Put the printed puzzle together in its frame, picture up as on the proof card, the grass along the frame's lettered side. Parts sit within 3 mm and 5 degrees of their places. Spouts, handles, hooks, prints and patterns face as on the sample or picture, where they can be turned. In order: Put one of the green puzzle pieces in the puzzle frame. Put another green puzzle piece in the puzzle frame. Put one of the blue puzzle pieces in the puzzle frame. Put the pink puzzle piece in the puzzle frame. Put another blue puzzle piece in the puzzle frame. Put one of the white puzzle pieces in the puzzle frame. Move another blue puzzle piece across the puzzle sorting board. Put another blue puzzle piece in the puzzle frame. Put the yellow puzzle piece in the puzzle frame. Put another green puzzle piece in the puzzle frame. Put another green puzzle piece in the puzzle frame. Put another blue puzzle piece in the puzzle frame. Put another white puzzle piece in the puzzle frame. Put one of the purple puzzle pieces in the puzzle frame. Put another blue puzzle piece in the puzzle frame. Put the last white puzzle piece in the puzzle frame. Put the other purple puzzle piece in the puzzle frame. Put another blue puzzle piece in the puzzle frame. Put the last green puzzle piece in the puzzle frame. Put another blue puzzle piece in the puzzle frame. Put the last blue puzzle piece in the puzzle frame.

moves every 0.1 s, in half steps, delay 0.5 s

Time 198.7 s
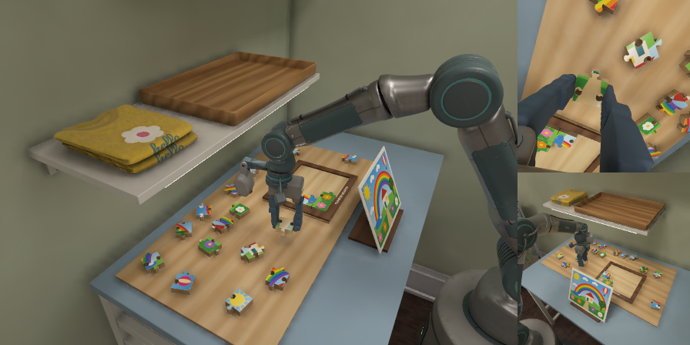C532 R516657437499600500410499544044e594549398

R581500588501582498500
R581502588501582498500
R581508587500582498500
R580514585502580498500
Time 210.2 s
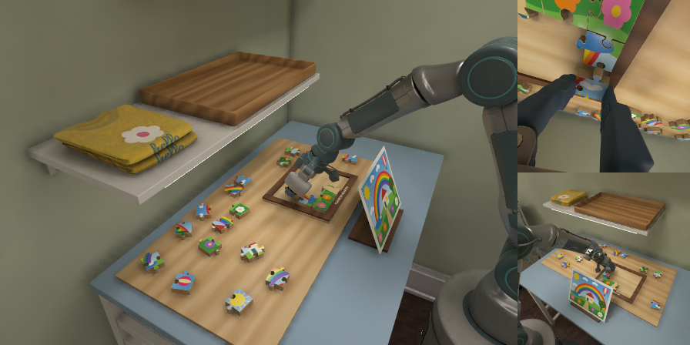C532 R523658470459588524450501413044e607545403

R498498497
R500498496
R503500498
R503504498
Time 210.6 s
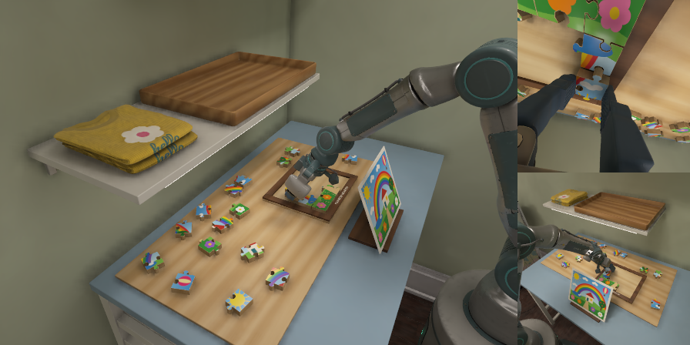C532 R524661470459588524450500413044e606546404

R502508499
R500506500
R500502500
R502500499
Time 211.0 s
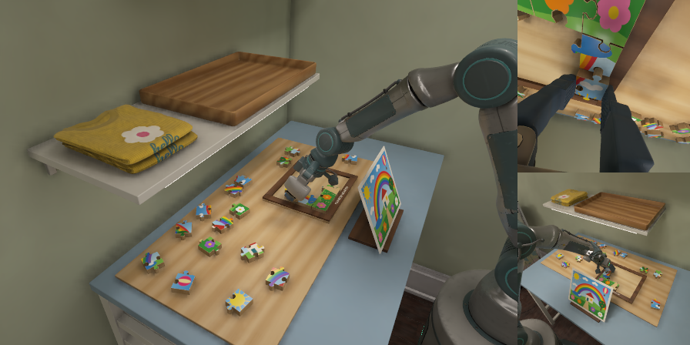C532 R523661470459588524450501413044e606546404

hold
hold
hold
R502496499500500500513
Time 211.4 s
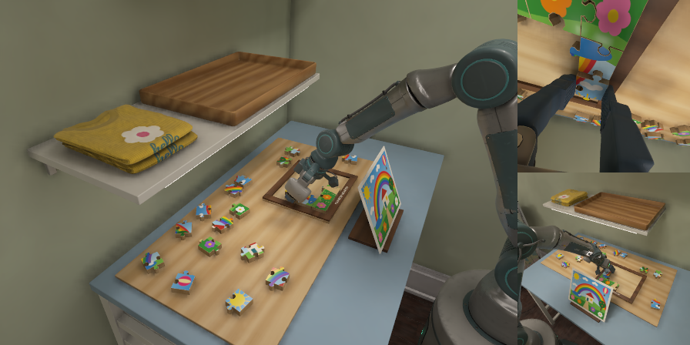C532 R523663470459588524450500413044e605546405

hold
hold
hold
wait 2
R502490499
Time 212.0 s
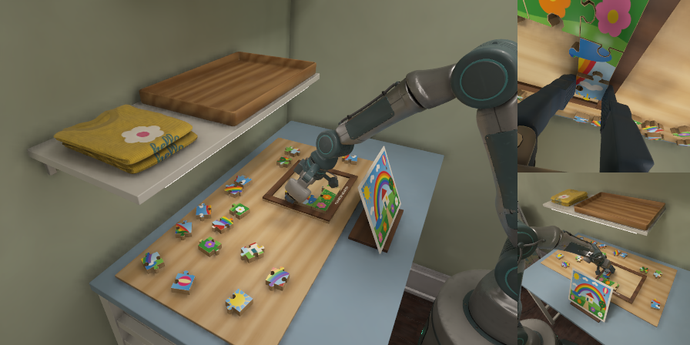C532 R523663470459588524450500413044e605546405

R501474497
R490464490503490498500
R469464478511474491500
R443474465520456482500
R419482455530438478500
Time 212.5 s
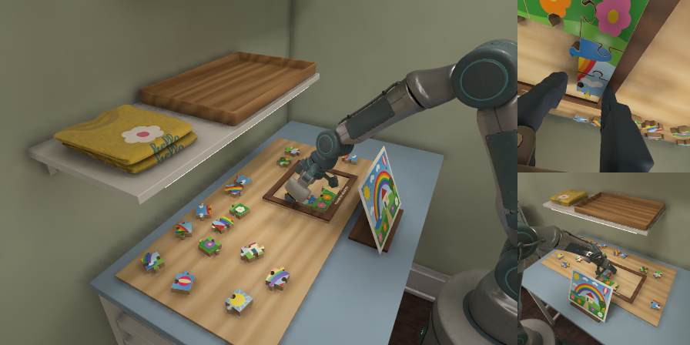C532 R523663470459588524450500413057e605546405

R406488447534428475500
R401494446537426474500
R401498446537426473500
R400504447537426474500
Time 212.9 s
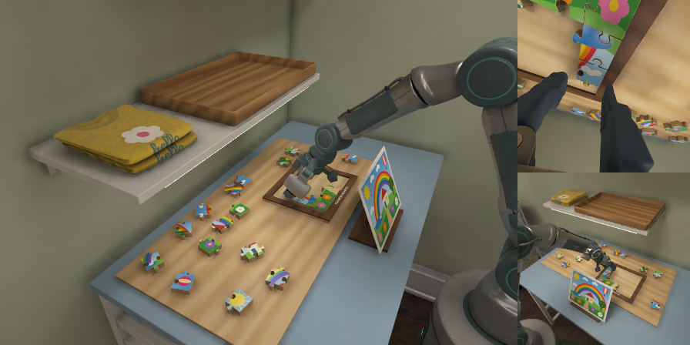C532 R519657467460588524461507408057e604545402

R400506447536426474500
R399510446534426473500
R402510445535428471500
R402512444534428469500
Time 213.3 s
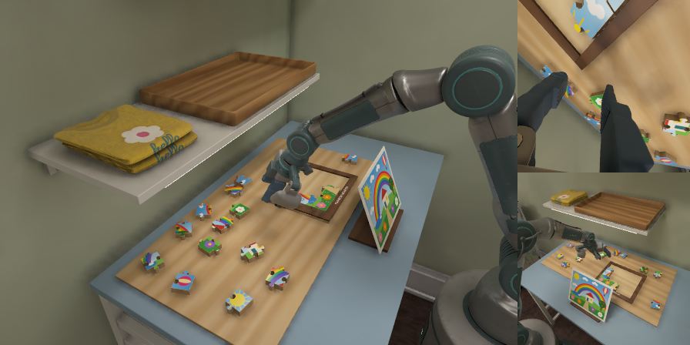C532 R500655457464589527513533407057e593550399

R403510442531426469500
R405510442530426469500
R408508440529426467500
R409506436526426468500
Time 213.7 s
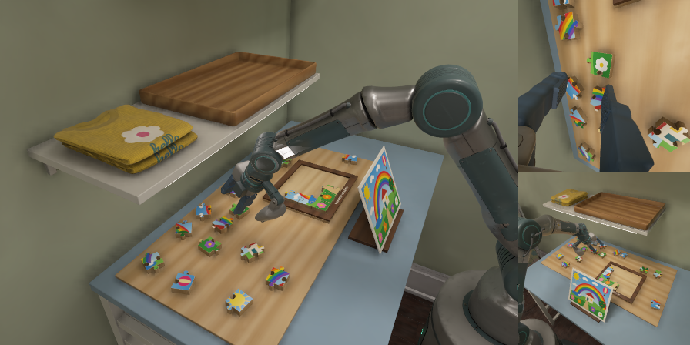C532 R476658444468589532570545444057e578559395

R415502436522430469500
R426498438517436471500
R441496444513446476500
R456494454506458481500
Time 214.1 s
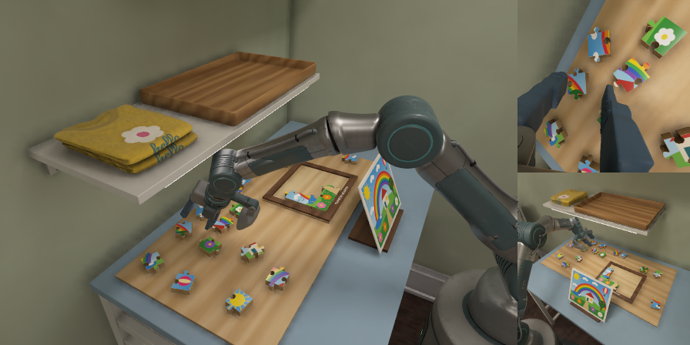C532 R458660434471589535594534491057e562574390

R472490465504470486500
R489492475500482493500
R498492484498490496500
hold
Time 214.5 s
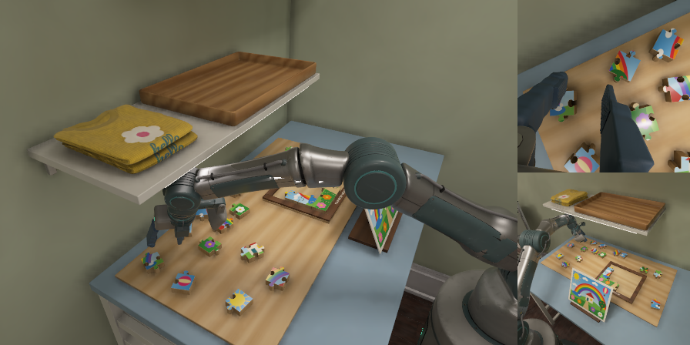C532 R441661421476590535591509541057e549594384

hold
hold
hold
hold
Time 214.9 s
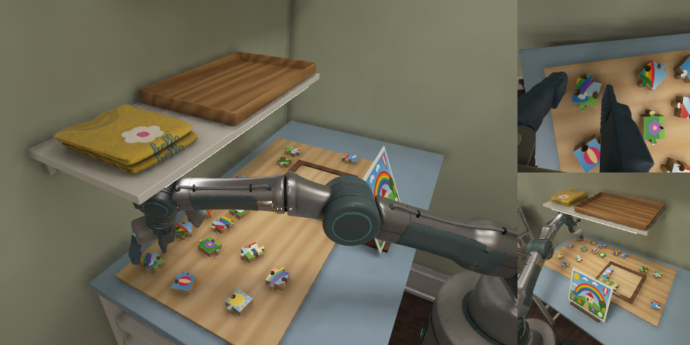C532 R435660414477592532582500557057e544607383

R507498500
R510498500
hold
hold
hold
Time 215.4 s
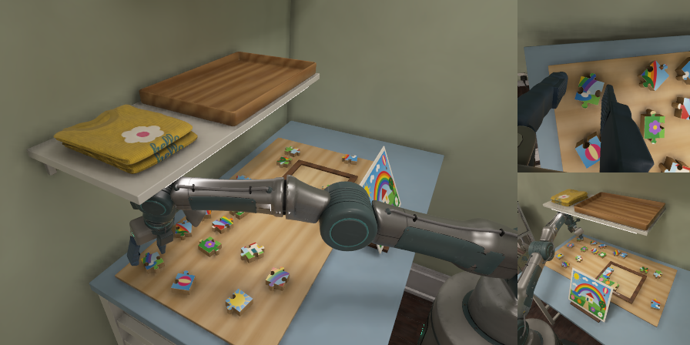C532 R435660413478592532581500558057e544609383

R504508501
R504518501
R506526499
R506524499
